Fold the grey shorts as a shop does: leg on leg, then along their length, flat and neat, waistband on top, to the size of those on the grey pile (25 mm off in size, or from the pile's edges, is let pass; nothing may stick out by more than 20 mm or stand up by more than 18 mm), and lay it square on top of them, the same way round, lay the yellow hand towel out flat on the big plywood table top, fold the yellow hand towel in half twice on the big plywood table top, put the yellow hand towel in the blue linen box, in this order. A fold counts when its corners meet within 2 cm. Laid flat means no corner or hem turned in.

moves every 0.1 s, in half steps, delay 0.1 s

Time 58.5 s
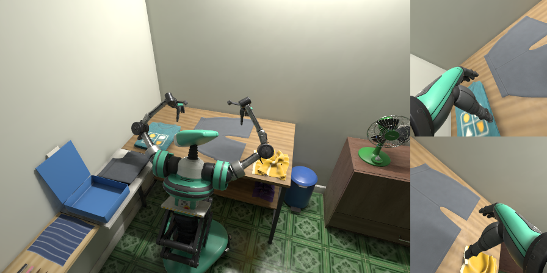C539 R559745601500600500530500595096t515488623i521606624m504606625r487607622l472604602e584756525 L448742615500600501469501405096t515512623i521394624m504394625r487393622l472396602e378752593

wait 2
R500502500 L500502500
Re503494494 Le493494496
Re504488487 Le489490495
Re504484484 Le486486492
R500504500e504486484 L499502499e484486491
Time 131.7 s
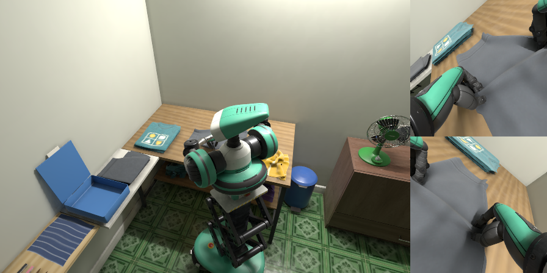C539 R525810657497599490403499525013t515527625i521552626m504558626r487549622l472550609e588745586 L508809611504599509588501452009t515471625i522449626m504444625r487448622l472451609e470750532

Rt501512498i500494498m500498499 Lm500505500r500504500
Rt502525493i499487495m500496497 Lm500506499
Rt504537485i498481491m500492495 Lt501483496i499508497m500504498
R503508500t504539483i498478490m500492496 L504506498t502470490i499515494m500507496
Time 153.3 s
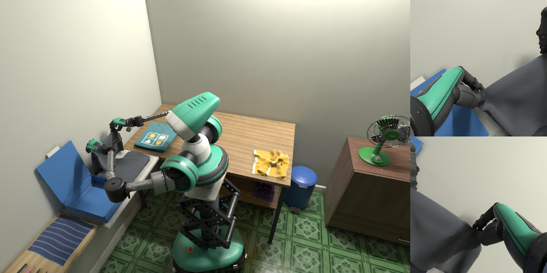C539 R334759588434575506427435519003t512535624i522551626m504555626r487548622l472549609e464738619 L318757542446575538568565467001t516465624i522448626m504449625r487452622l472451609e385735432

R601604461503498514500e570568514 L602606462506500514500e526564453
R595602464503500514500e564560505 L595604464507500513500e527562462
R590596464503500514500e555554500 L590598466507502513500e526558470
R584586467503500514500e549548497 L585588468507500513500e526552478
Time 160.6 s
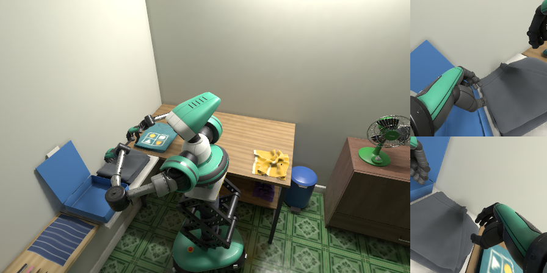C539 R364767576478597495405479524027t515526624i521568625m504567625r487568622l472570609e469735622 L348766531486597518588520457026t515474625i521433626m504432625r487432622l472430609e387733426

R480502495499502499500i500497500m500495500r500495500l500495500 L504504498t500495500i500506500m500505500r500505500l500505500
R474502492500502497500t500503500i500497500m500497500r500497500 L506504497497498497500t500496499i500502500m500501500
R467502488500502497500i500497500 L508506497496498496500t501489497i500506498m500503499e499492501
R464504488500502497500i500497500 L508506497496498496500t500498500i500502500m500501500
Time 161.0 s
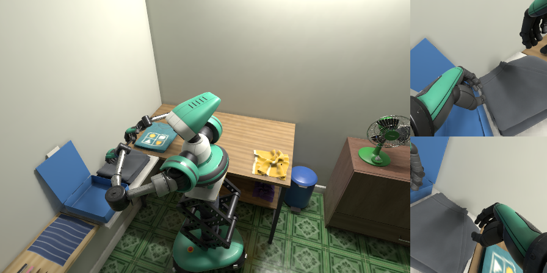C539 R359768574479598495405481525017t516531624i521564625m504562625r487563622l472565609e464735619 L349767531488598516589518458013t515466624i521439625m504437625r487437621l472435609e386732427

R463508490500502497500t500504499i500499500m500498500e463496481 L510508495496498496500t500495499i500504499m500502499
R463510490500502497500t499501500m500500501 L510510495496496496500t499505502i500498501m500500501
R463510490498502496500t500503499m500499500 L510510495494496497500t500504501
R463510490t500499501i500499501m500501500 L508512497494498497500
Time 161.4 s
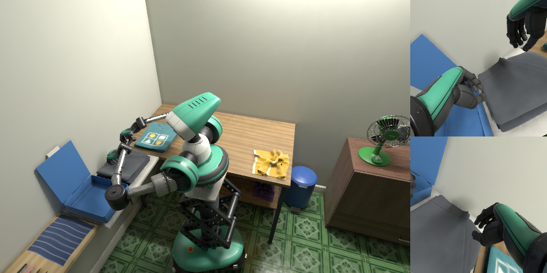C539 R351770572482598495405484527014t515533624i521563625m504561626r487562622l472565609e456735614 L351769530490599513590514459012t515467624i521440625m504438626r487437621l472435609e386732428

R464512491500502497500 L508514497496498496500
R466514490i500499500 L508514497496498496500i500499500
R467514491500502497500t500499500 L510514495496498496500
R469514492 L510514495496496496500
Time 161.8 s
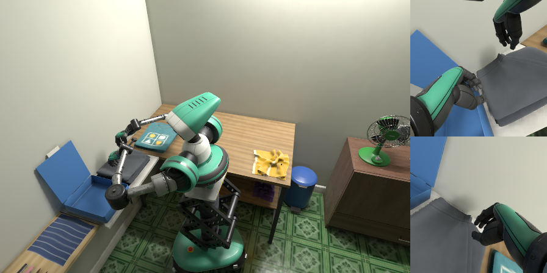C539 R343773570485599495405487528015t515532625i521562625m504562625r487562622l472565609e449736609 L353773529493599509591510460015t515468624i521438625m504438626r487437621l472435609e386733428

R469514492500502497500 L508514497496496496500
R470516491500502497500 L507514498494498497500
R471518492500502497500 L507516498494498497500
R473520494499502499500 L508516497496498496500
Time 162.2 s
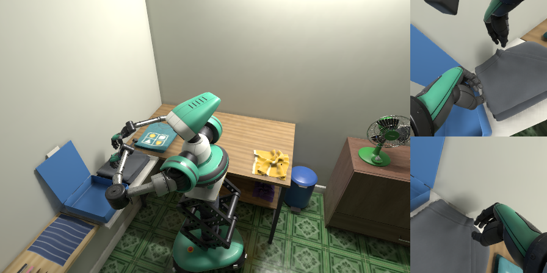C539 R337777568487599495405489529015t515532625i521562625m504562625r487562622l472565609e443737604 L355776528495600505592506462015t515468624i521438625m504438626r487437621l472435609e385734430

R472518495499502499500 L508516497496498496500
R473518494500502497500 L508518497496496496500
R474520495498502496500 L506518497496496496500
R476520496 L506518497496498496500
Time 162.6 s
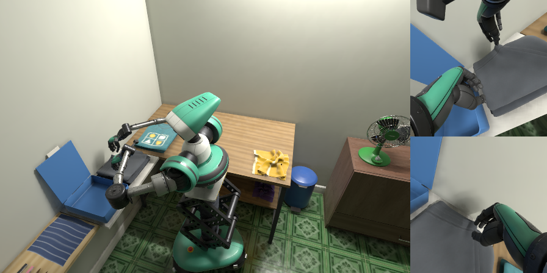C539 R331781567490599494405492530015t515532625i521562625m504562625r487562622l472565609e439738598 L356780527498600502593502464015t515468624i521438625m504438626r487437621l472435609e385735431

R476520496 L507520498
R476522496501500499500e481500474 L508520497497498500500
R476528496e481500471 L508520497e500500500
R476530496 L506522497499500499500
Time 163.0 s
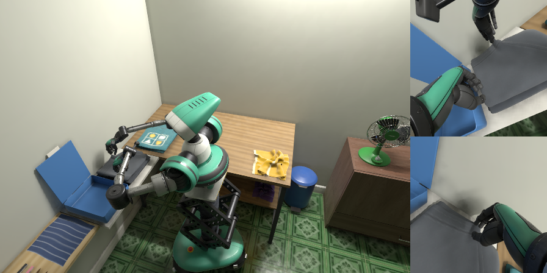C539 R326786566491599494405493530015t515532625i521562625m504562625r487562622l472565609e434739592 L358784527499600500594501465015t515468624i521438625m504438626r487437621l472435609e385736432

R479534496 L506524497
R480534498 L507526496
R484530499 L506526497
R490528502 L504528498
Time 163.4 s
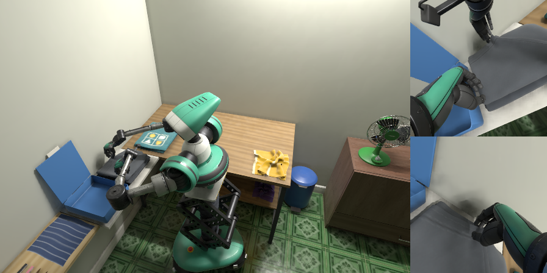C539 R322793566491599494405494530015t515532625i521562625m504562625r487562622l472565609e432742586 L359790526500600500594500465015t515468624i521438625m504438626r487437621l472435609e386738431

R497522509 L506528500
R502520518 L506528500
R505516524 L503524500
R508512527 L501522499
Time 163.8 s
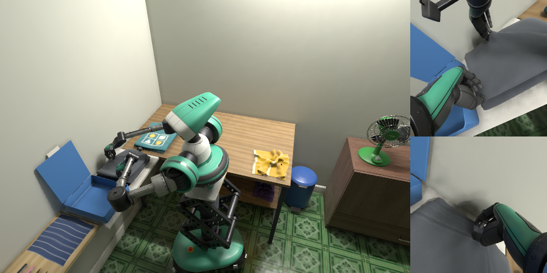C539 R322798569491599494405493530015t515532625i521562625m504562625r487562622l472565609e432744586 L360796526500600500594500465015t515468624i521438625m504438626r487437621l472435609e386741431

R509508522 L501518499
R507504515 L501512499
R503502508
hold
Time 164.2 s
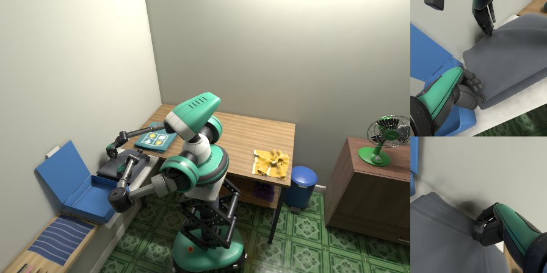C539 R323799572491599494405493530015t515532625i521562625m504562625r487562622l472565609e434744588 L360799526500600500594500465015t515468624i521438625m504438626r487437621l472435609e386742431

L500500500m500500499
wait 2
L500500500
R500502500t499500500 L500502500
L500504500
R500504500
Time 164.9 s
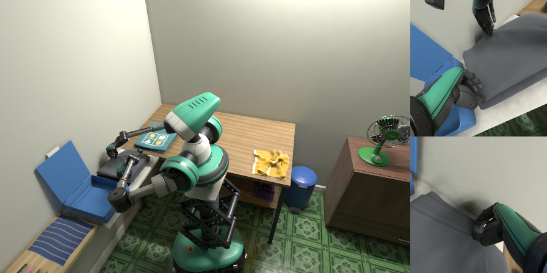C539 R323800572491599494405493530015t515532625i521562625m504562625r487562622l472565609e434745588 L360799526500600500594500465015t515468624i521438625m504438625r487437621l472435609e386742431

L500502500
R500504500 L500502500
R500504500 Lm500500501
L500502500
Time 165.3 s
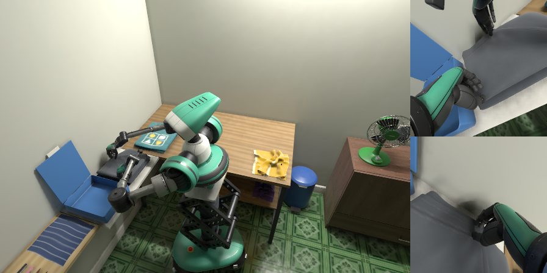C539 R323800572491599494405493530015t515532625i521562625m504562625r487562622l472565609e434745588 L360799526500600500594500465015t515468624i521438625m504438625r487437621l472435609e386742431

R500502500 L500504500
hold
R500504500
hold
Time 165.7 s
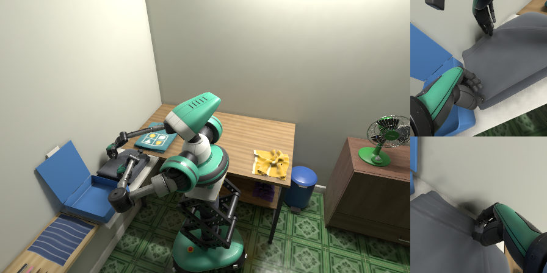C539 R323800572491599494405493530015t515532624i521562625m504562625r487562622l472565609e434745588 L360799526500600500594500465015t515468624i521438625m504438626r487437621l472435609e386742431

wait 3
Li501500500
R500504503t500500499 Lm499500500
R502504504
R502504507 L500504500m500500499
R502504507
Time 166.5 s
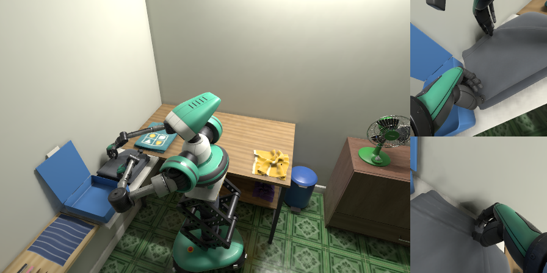C539 R323801572491599494405493530015t515532624i521562625m504562625r487562622l472565609e434745588 L360799526500600500594500465015t515468624i522438625m503438625r487437621l472435609e386742431

R502504507t500501500i500499500m500499500r500496500l500495500 Li499500500
R502504507t500505499i500497499m500498499r500494500l500494500
R502504507t500509498i500495499m500497499
R502504507i500496499 Lm500500501
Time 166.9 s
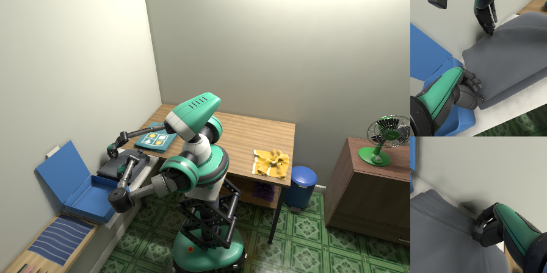C539 R323801573491599494405493530012t517534623i521560625m504561625r487558622l472560609e434745589 L360800526500600500594500465015t515468624i521438625m504438625r487437621l472435609e386742431

R502504507 L500504500
R502504507t499501500m500499500r500499500l500498500
R502502507t499497501
R502504507t499496501i500501500r500498500
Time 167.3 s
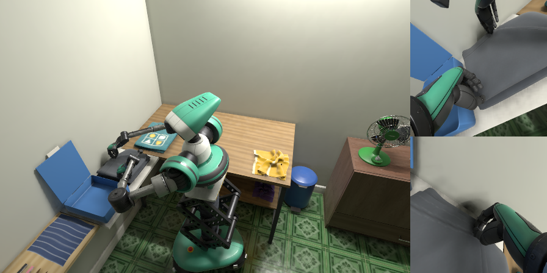C539 R323801574491599494405493530003t517540622i521557624m504559624r487556622l472558609e435746589 L360800526500600500594500465015t515468624i521438625m504438625r487437621l472435609e386742431

R502504507t498496502i500501501 Li500499500
R502504507t498495502i500502501
hold
R502506504m500500501r500499500l500499500 Lt501499500
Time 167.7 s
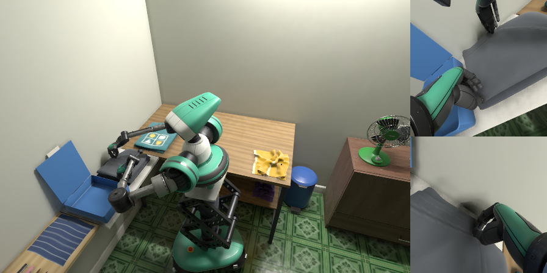C539 R324801575490599494405493530005t517538623i521558625m504558624r487554622l472557609e435746590 L360800526500600500594500465015t515468624i521438625m504438625r487437621l472435609e386742431

hold
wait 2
R500500503 L500498500
R502494504 L500492500t502500500
R503484503 L500484503i501500501
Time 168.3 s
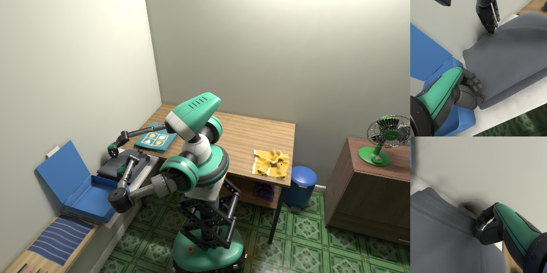C539 R324801575491599494405493530007t517537623i521558625m504558625r487553622l472556609e435745590 L360799526500600500594500465015t515468624i521438625m504438626r487437621l472435609e386742431

R501474501l500499500 L500474503t500500499
R501464499 L501464501t499500500i500501500
R501460499 L501460501
R501458499 L501458501
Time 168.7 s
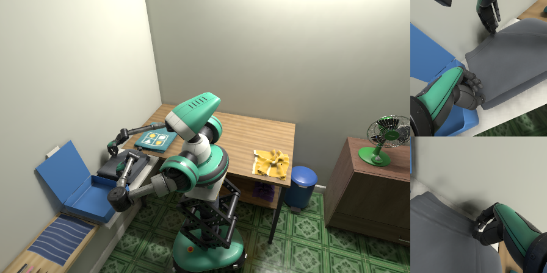C539 R324794576491599494405493531009t515534624i521559625m504558625r487553622l472555609e435743592 L360792526500600500594500465015t515468624i521438626m504438626r487437621l472435609e386740431

R501458499t500497500i500503500m500503500r500508500l501507500 L501460501
R501464499 L500464503
R501470499t500498500m500503500r500507500l501507500 L501470501
R501478499l500504500 L500476500
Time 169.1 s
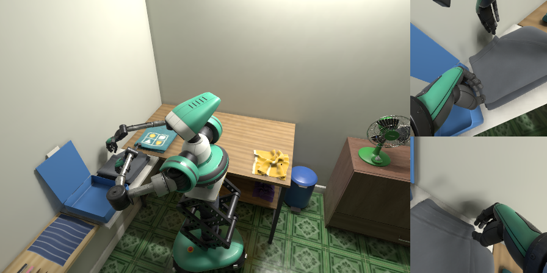C539 R324786575491599494405493530015t515532624i521561625m504561625r487561622l473562609e435740593 L360785527500600500594500465014t515468624i521439626m504438626r487437621l472435609e385737431

R500484500 L500484500
R500492500 L500492500e499490501
hold
hold
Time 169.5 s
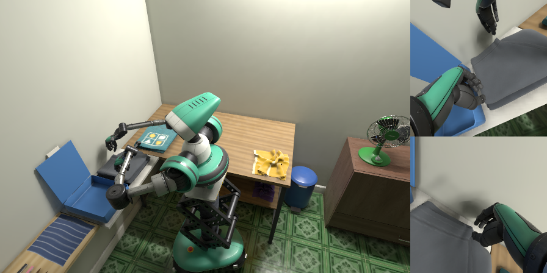C539 R324784575491599494405493530015t515532624i521561625m504562625r487562622l473564609e435739593 L360783527500600500594500465014t515468624i521439626m504438626r487437621l472435609e385736431

hold
R511498500
R523498502
R535500503500502497500e522498532
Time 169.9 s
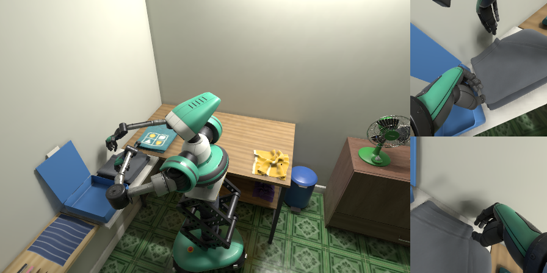C539 R326784576491599494405493531015t515532624i521562625m504562625r487562622l473564609e437740595 L360783527500600500594500465014t515468624i521439626m504438626r487437621l472435609e385736431

R544500503e528496537
R552500503
R561500503500500497500
R564500503
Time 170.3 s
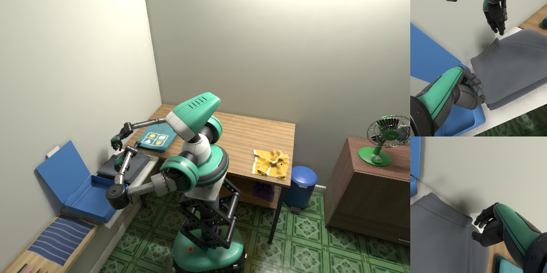C539 R337784576492600494405494531015t515532624i521562625m504562625r487562622l473564609e444740604 L360783527500600500594500465014t515468624i521439626m504438626r487437621l472435609e385736431

R562500501498502496500
R559502501500502494500
R557502501
R554502501500500497500
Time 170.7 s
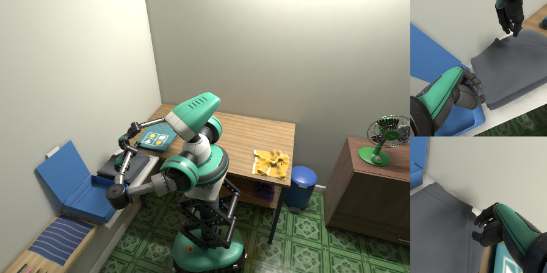C539 R350785577494600495405496532015t515532624i521562625m504562625r487562622l473564609e453741612 L360783527500600500594500465014t515468624i521439626m504438626r487437621l472435609e385736431

R552502500498502496500e533494523
R551502499500502494500
R548502499
R547506497500500497500
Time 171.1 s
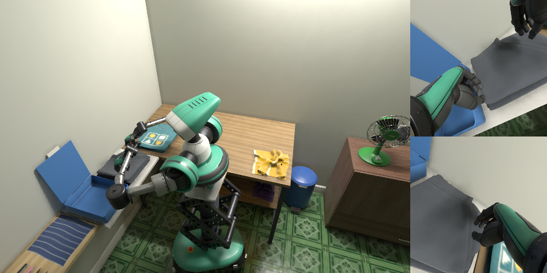C539 R361785577496600495406498533015t515532624i521562625m504562625r487562622l473564609e460740617 L360783527500600500594500465014t515468624i521439626m504438626r487437621l472435609e385736431

R544506497500500497500
R541506497501502496500
R540510496
R538524495500500497500
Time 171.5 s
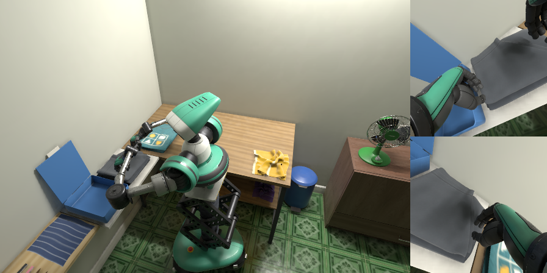C539 R370787577498600495406499534015t515532624i521562625m504562625r487562622l473564609e466741619 L360783527500600500594500465014t515468624i521439626m504438626r487437621l472435609e385736431

R535536498
R528540496
R523538497
R516530498e511504503
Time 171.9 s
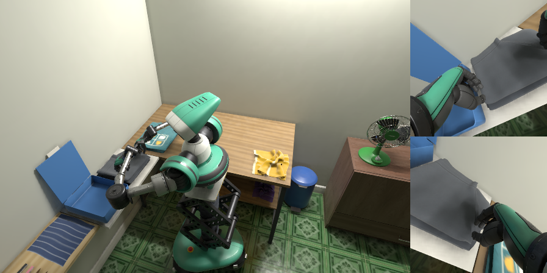C539 R376795576498600495406500534015t515532624i521562625m504562625r487562622l473564609e471743621 L360783527500600500594500465014t515468624i521439626m504438626r487437621l472435609e385736431

R511522497e509500503
hold
R503504500
hold
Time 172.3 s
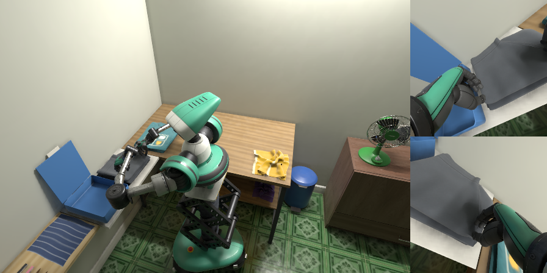C539 R378798576499600495406500534015t515532624i521562625m504562625r487562622l473564609e472743621 L360783527500600500594500465014t515468624i521439626m504438626r487437621l472435609e385736431

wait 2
R500500500
R500502500
R501504499
R501504499
R499504499
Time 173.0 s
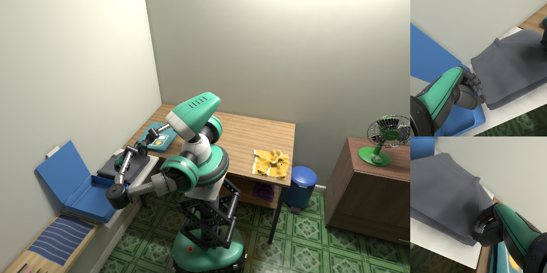C539 R378799576499600495406500534015t515532624i521562625m504562625r487562622l473564609e472744621 L360783527500600500594500465014t515468624i521439626m504438626r487437621l472435609e385736431

R499504499
R500504500
hold
R501504501
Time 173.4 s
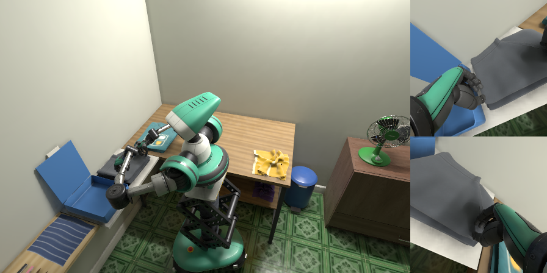C539 R378799576499600495406500534015t515532624i521561625m504562625r487562622l473564609e471744621 L360783527500600500594500465014t515468624i521439626m504438626r487437621l472435609e385736431

R501504499
R501504499
R500504500
R500504500
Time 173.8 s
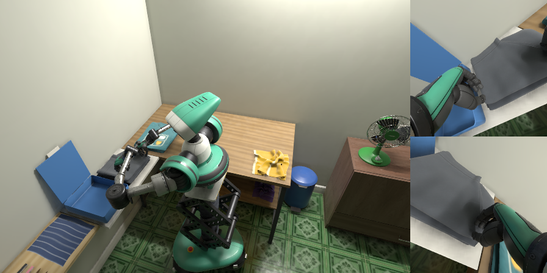C539 R378800576499600495406500534015t515532624i521561625m504562625r487562622l473564609e472744621 L360783527500600500594500465014t515468624i521439626m504438626r487437621l472435609e385736431

R500504500
hold
Ri500501501
R501502499
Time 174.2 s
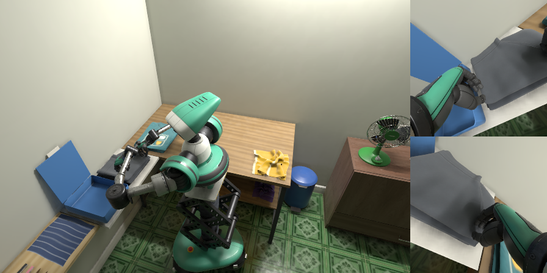C539 R378801576499600495406500534015t515532624i521561625m504562625r487562622l473564609e472745621 L360783527500600500594500465014t515468624i521439626m504438626r487437621l472435609e385736431

hold
R500502500
hold
R500498500t499500501
R500492500
R499484501
R499470501
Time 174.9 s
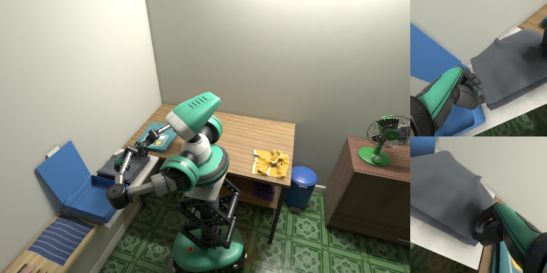C539 R378800576499600495406500534015t515532625i521562626m504562625r487562622l473564609e472744621 L360783527500600500594500465014t515468624i521439626m504438626r487437621l472435609e385736431

R497460503
R497452503t501500499
R497448503
R497450503
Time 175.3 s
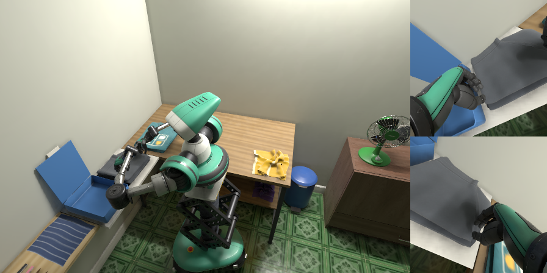C539 R377791576498600495406500534015t515532624i521562626m504562625r487562622l473564609e471741621 L360783527500600500594500465014t515468624i521439626m504438626r487437621l472435609e385736431

R499454504
R500466503
R499476501
R500486500
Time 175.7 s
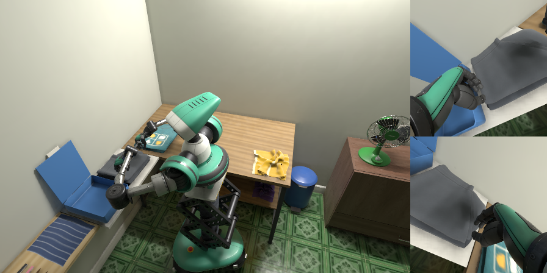C539 R377783577499600495406500534015t515532624i521562626m504562625r487562622l473564609e471739622 L360783527500600500594500465014t515468624i521439626m504438626r487437621l472435609e385736431

hold
hold
R500500500
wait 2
R508500500499498501500t500494500i500505499m500506500r500506500l500506500 L507498501501502501500t500505500i500495500m500495500r500495500l500495500
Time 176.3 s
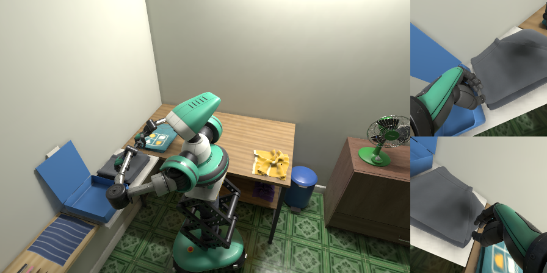C539 R377782577499600495406500534015t515532624i521562626m504562625r487562622l473564609e471739622 L360783527500600500594500465014t515468624i521439626m504438626r487437621l472435609e385736431

R520498499t500490500i500509499m500509500r500510500l500509500 L517498502503504500500t500510500i500490500m500490500r500491500l500491500
R533498503500498500500i500508500m500508500l500508500e530490512 L527496504503504500500
R542496502500496500500 L533494503504506498500m500495500
R550496503499496501500l500502500 L538494503504508498500
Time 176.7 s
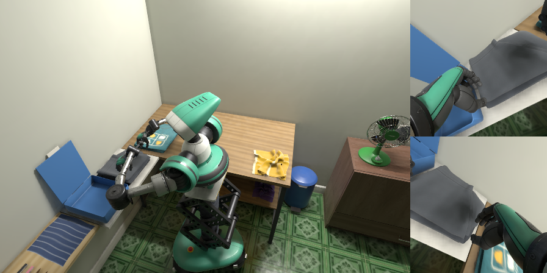C539 R383782578498600495405500532033t515523624i521571625m504571625r487572622l473573609e477737624 L365782528500600502592501462033t515477624i521429626m504429626r487429622l472427609e386736430

R552496503499496501500 L543494505504508498500
R551498501499496499500 L541494506503508497500
R545498502499496499500 L534494505504508496500
R535498500 L527496504
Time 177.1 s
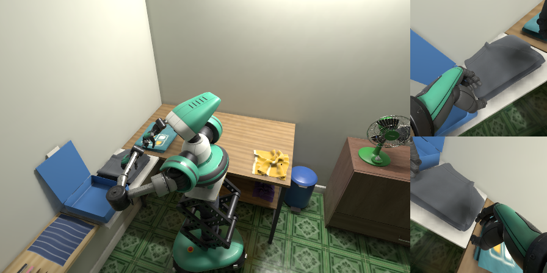C539 R392781578498600494405500530034t515522624i521571626m504571625r487572622l472574609e485736626 L372781529502600505590500457034t515478624i521429626m504428626r487429622l472427609e386736430

R524498501 L520496502503504500500
R513500501
L503498500
hold
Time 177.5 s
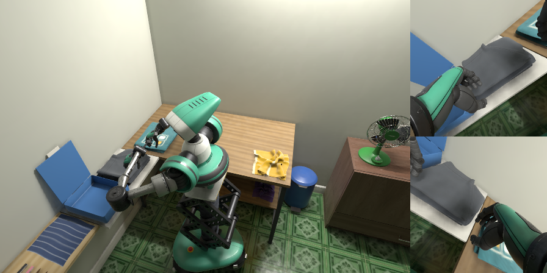C539 R397781578498600493404500529034t515522624i521571626m504571625r487572622l472574609e491735627 L376780529502600506589501455034t515478624i521429626m504428626r487429622l472427609e386737429

hold
L500500500 B498501496
B492502485
B483505469
L506496497500500500500 B475508454
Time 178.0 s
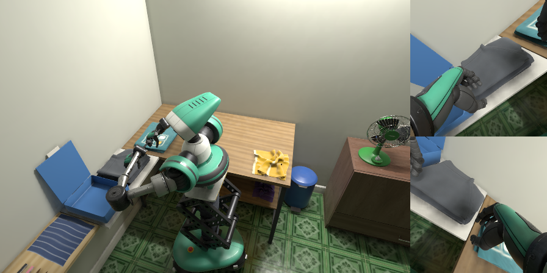C539 R400782580498600493405500532034t515522624i521571626m504571625r487572622l472574609e499735624 L378781531503600506588500452034t515478624i521429626m504428626r487429622l472427609e386737432

B469511442
B465513433
B463514429
B464513431
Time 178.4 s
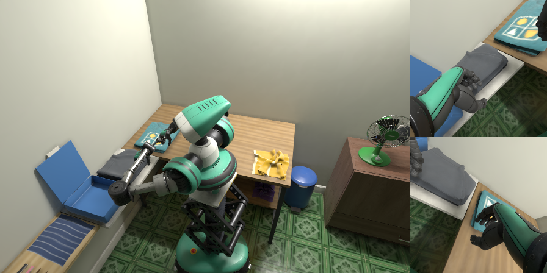C539 R428781584497600494413500548034t515522624i521571626m504571625r487572622l472574609e534735609 L397780540504600506578501437034t515478624i521429626m504428626r487429622l472427609e386737441

B467512437
B472510446
R497500500 B479507459
B487504475
